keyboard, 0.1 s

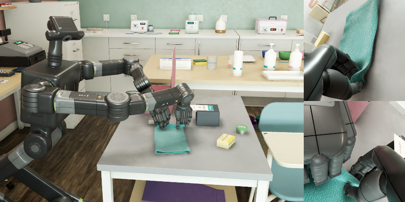R 125 632 1477, -7 100 0, 17 2 99, 13, tips 18 30 125, 21 58 126, 4 57 126, -13 57 122, -28 59 109. L 33 633 1476, 18 98 -1, -57 11 82, 12, tips 15 -35 125, 21 -64 126, 3 -58 127, -13 -61 121, -28 -59 110. Base. Camera 651, 0 32 95, 100 1 0

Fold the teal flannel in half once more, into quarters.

R> x7 thumb -1 -4 0 index 0 -1 0 middle 0 -1 0 ring 0 -2 0 little 1 -2 0 L> x12 thumb 0 -1 0 middle 1 2 0 ring 0 1 0 little 1 2 0
